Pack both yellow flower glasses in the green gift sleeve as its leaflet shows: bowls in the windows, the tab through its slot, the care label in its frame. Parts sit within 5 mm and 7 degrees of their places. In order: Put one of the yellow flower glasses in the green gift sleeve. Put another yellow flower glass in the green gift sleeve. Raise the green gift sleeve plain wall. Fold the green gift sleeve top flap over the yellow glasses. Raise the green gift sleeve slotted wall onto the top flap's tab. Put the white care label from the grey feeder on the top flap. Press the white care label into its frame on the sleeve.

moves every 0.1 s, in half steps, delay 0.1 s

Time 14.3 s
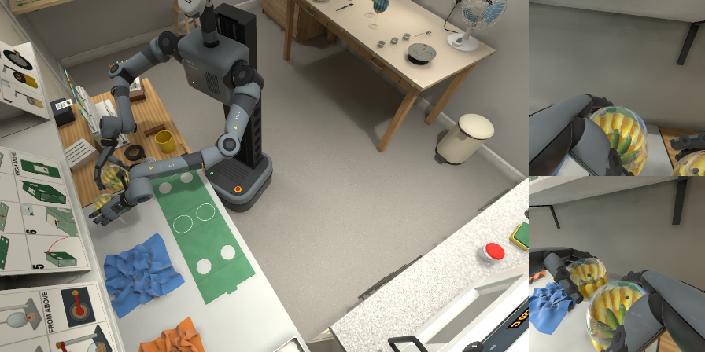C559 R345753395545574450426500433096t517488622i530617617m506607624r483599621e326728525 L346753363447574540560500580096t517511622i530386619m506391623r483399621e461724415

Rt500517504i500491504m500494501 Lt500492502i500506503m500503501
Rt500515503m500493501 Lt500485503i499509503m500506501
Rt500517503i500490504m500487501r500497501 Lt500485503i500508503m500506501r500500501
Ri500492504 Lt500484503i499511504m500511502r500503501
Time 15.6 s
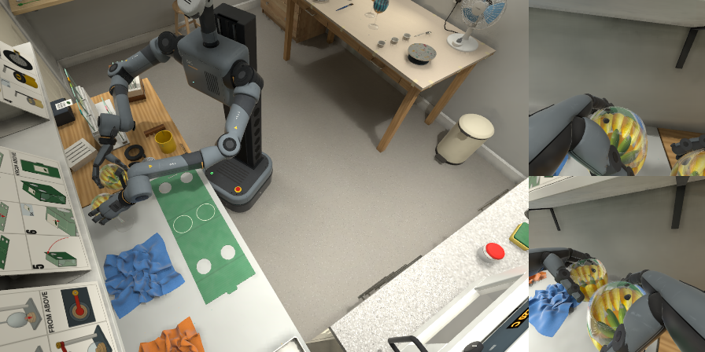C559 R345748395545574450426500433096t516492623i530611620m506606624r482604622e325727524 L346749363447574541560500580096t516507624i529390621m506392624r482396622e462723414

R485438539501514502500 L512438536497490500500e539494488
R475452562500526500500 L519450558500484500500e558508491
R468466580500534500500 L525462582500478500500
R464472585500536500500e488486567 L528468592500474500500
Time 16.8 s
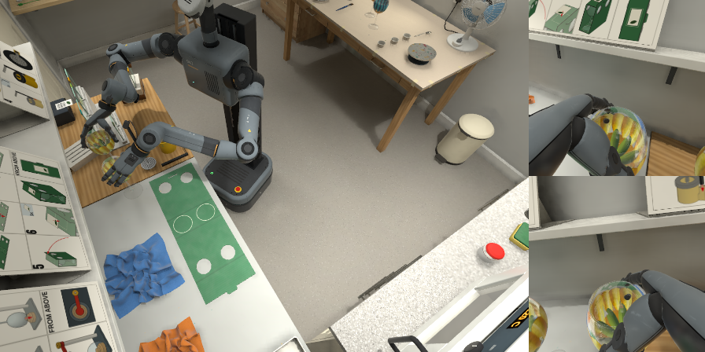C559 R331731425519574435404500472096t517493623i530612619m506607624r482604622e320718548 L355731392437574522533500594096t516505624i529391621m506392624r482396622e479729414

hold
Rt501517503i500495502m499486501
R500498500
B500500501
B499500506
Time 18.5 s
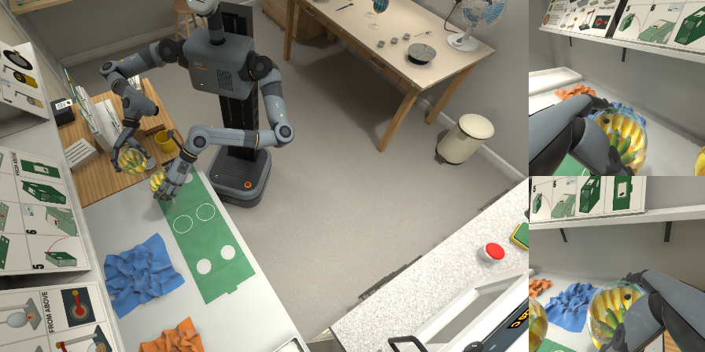C559 R374731399539574445418500442096t517493624i530612619m506607624r482604622e324718512 L407731376433574500501500600096t517507624i530390621m506392625r482396622e518729437

Ri501496502m499486501 L502498503t501482503i501508503m499511501 B487499577
Ri501496502m499486501 Li501508503m499511501 B487499580
R501498502i501496502m499486501 Li501508503m499511501 B487499583
Ri501495502m499486501 Li501508503m499511501 B487499584
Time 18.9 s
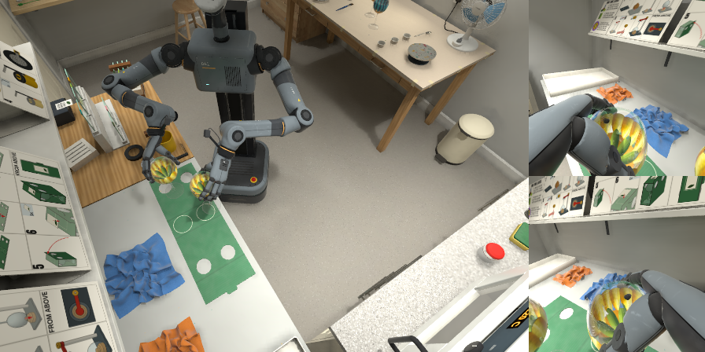C559 R407731391550574455433500425096t517493624i530613619m506607624r482604622e334718489 L445731376435574485478500598096t517505624i530389621m506392625r482396622e539730460

Ri501495502m499486501 Li501508503m499511501 B486499585
Ri501495502m499486501 Lt500485502i501508503m499511501 B486499586
Rt500517503i501496502m499485502 Li501508503m499511501 B486499587
Ri501496502m499485502 L500496503i501508503m499511502 B486499586
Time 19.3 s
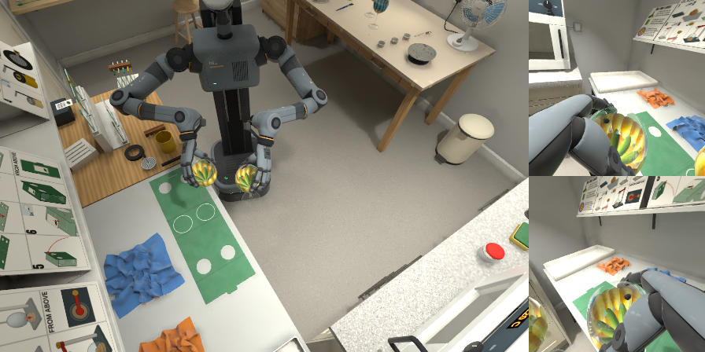C559 R451731391561574471457500410096t517493624i530612619m506607624r482604622e355718462 L492731387442574467452500587096t517505624i530390621m506393625r482396622e559730498

Ri501496502m499485502 Li501508502m499511501 B486499585
Ri501495502m499485501 Li501507502m499511501 B487499584
Rt501517503i501495502m499485501 Lt501484503i501506502m499511501 B487499582
Ri501495502m499485501 Li501505502m499511501 B487499579
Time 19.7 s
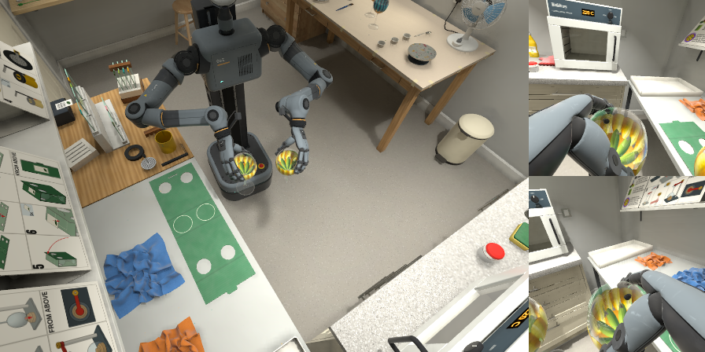C559 R484731399565574485478500402096t516493624i530613619m506607625r482604622e371718449 L524731405450574455433500575096t517505624i529392621m506393625r482396622e565729524

Ri501496502m499485501 Li501505502m499511501 B488499576
Ri501496502m499485501 Li501506502m499511501 B489499572
Ri501496502m499485501 Li501506503m499512502 B489499568
R497498500i501495502m499485501 Li501506503m499512502 B489499564
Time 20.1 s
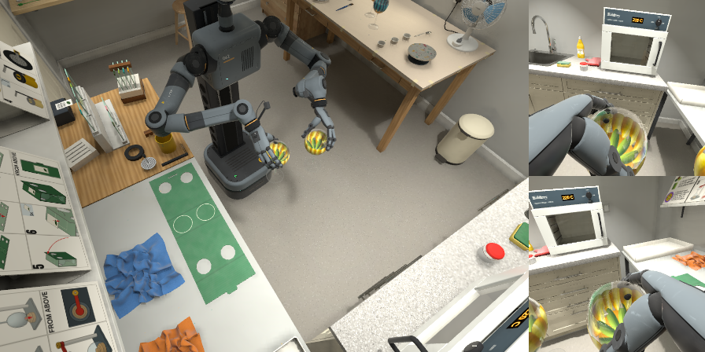C559 R515731416567574500501500400096t516493624i530613619m506607625r482604622e394718439 L553731431462574445418500557096t516506624i529390621m506392624r482396622e565729555

Ri501495502m499485501 Li501507503m499512502 B490499559
Ri501495502m499485501 Li501509503m499511501 B491499554
Ri501496502m499485501 L497498500i501509503m499511501 B492499548
Ri501496502m499485501 Li501508503m499511501 B494499542
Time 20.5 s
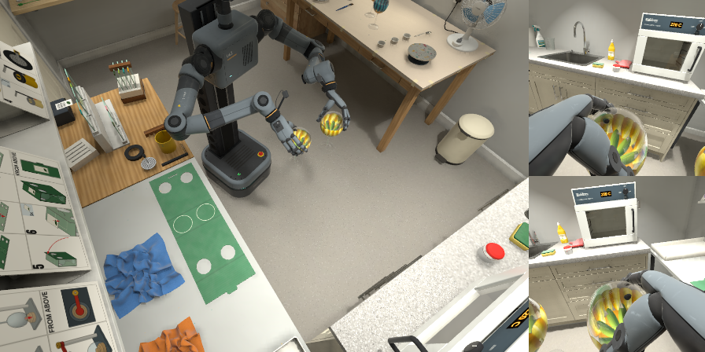C559 R536731433566574513519500402096t516493624i530612619m506607625r482604622e413718434 L571731455472574439409500542096t516506624i530389621m506392625r482396622e560729580

Ri501496502m499485501 Li501506502m499512501 B495499536
R498498497i501495502m499485501 L499498498i501507502m499512501 B495499530
Rt502516503i501495502m499486501 L499498498i501507502m499512501 B496499524
Ri501495502m499485501 Li501506502m499512501 B497499518
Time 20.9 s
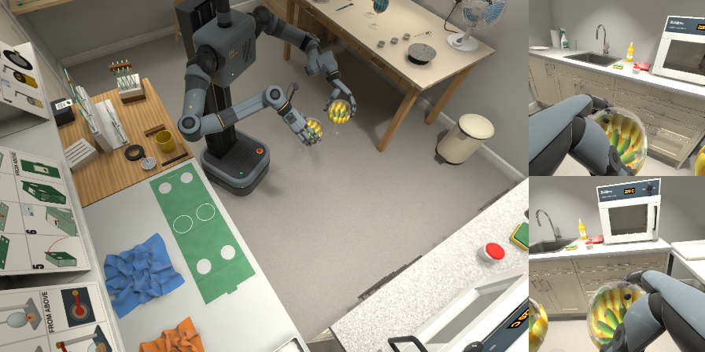C559 R548731446564574520530500405096t516493624i530613619m506607625r482604622e425718433 L580731471479574436405500531096t516506624i529390621m506392625r482396622e555729595

R497500500i501496502m499485501 L496498498i501505502m499512501 B498499511
Ri501496502m499486501 Li502505502m498512501
Rt500517503i501496502m499486501 Li502506502m498512501 B504499500
R497498500i501495502m499486501 Li501506502m498513501 B511499500
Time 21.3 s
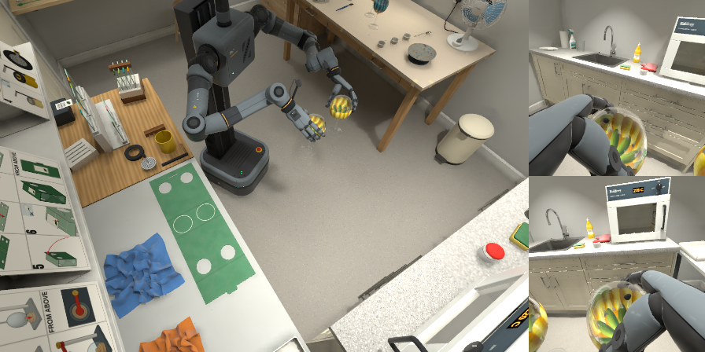C559 R551731450563574522534500406096t517493624i530613619m506607625r482604622e429718433 L582731477482574436404500527096t517506624i530390621m506392624r482396622e553730599

Ri501495502m499486501 Li502506502m498513501 B518499501
Ri501495502m499486501 Li502505502m498513501 B525499503
Ri501496502m499486501 Li502505502m498513501 B532500505
Ri501496502m499485501 L503500500i502505503m498513502 B539500506
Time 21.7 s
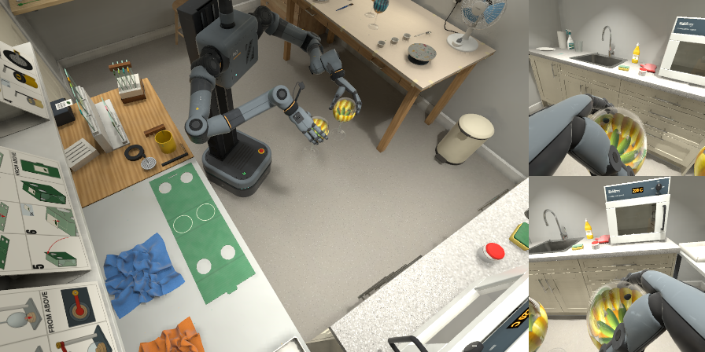C559 R555731446564574522533500405096t517493624i530612619m506607625r482604622e433718429 L586731472481574436404501528096t517506624i529390621m506392624r482396622e560730594

Ri501496502m499486501 Li502506503m498513502 B545500505
Ri501495502m499486501 Li502507503m498512502 B550500504
Ri501495502m499486501 Li501509503m498512501 B555500504
Ri501495502m499486501 Li502508503m498512501 B560501504
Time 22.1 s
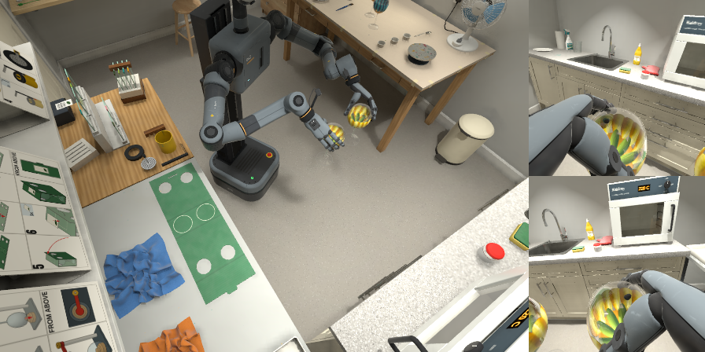C559 R572731436564574522533500406096t517493624i530613619m506607625r482604622e450718420 L603731462481574436404500528096t517506624i530388621m506392625r482396622e576729585

Ri501496502m499486501 Li502507503m498512501 B564501504
Ri501496502m499485501 Li502507502m498512501 B567501503
Ri501496502m499486501 Li502508503m498512501 B569501502
Ri501495502m499486501 Li502507502m498512501 B570501501
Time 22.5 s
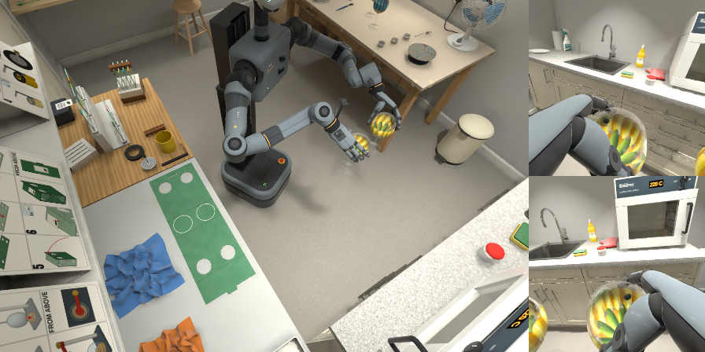C559 R596731423563574522533500406096t517493624i530613619m506607625r482604622e474718405 L627731449482574436404500528096t517506624i530388621m506392625r482396622e599729571

Ri501495502m499486501 Li502506502m498512501 B571501501
Ri501495502m499486501 Li502506502m498512501 B571501500
Ri501496502m499486501 L498498501i502506502m498513501 B571501499
Ri501496502m499485501 Li502506502m498513501 B568500498
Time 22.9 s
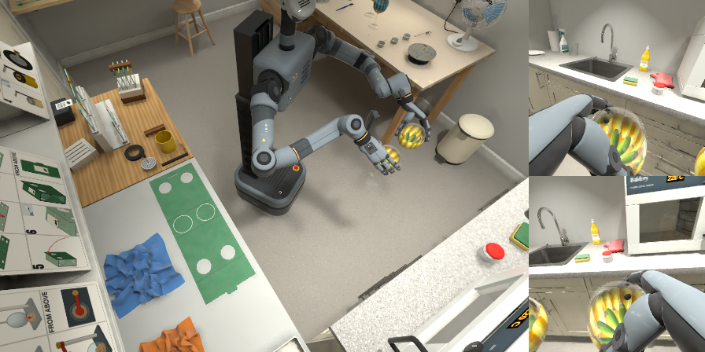C559 R623731407563574523534500406096t517493624i530612619m506607625r482604622e501718390 L654731434482574436404500527096t517506624i530390621m506392625r482396622e625729556

Ri501496502m499486501 Li502505502m498513501 B565500498
Ri501495502m499486501 Li502505502m498513501 B562500499
Rt501516503i501495502m499486501 Li502505502m498513501 B558500500
Ri501495502m499486501 Li502506503m498513502 B554500500
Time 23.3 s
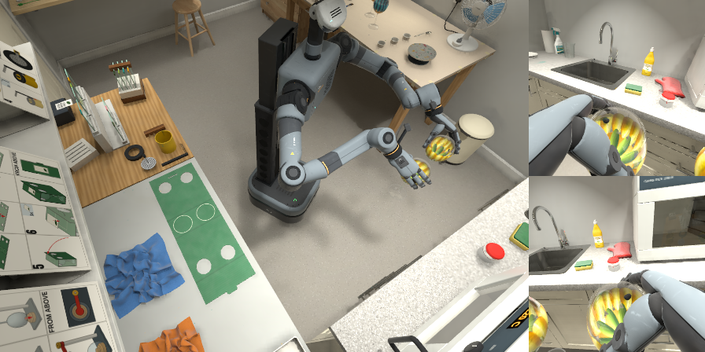C559 R650731391563574522534500406096t517493624i530613619m506607625r482604622e530718372 L681731417482574436404500528096t517505624i530390621m506392624r482396622e655729538

Ri501496502m499486501 Li502506503m498513502 B548500500
Ri501496502m499486501 Li502507503m498513502 B542500500
Ri501496502m499486501 Li502508503m498512501 B536500500
Ri501495502m499486501 Li502508503m498512501 B530500500
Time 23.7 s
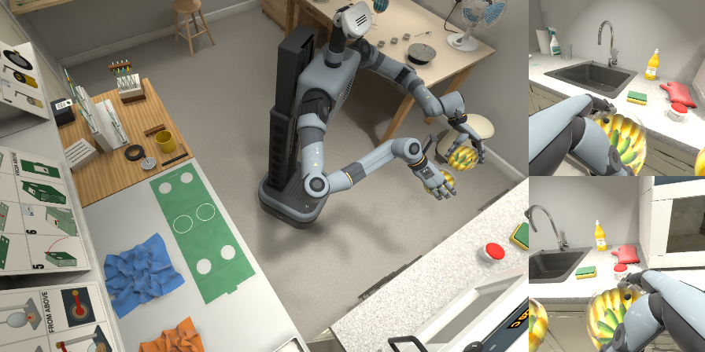C559 R666731381563574523534500406096t517493624i530613619m506607625r482604622e543718364 L697731408482574436404500528096t517506624i530388621m506392625r482396622e668730530

Ri501495502m499486501 Li502508503m498512501 B523500500
Ri501495502m499486501 Li502507502m498512501 B515500500
Ri501496502m499486501 Li502507502m498512501 B507500499
Ri501496502m499486501 Li502507502m498513501 B502500497
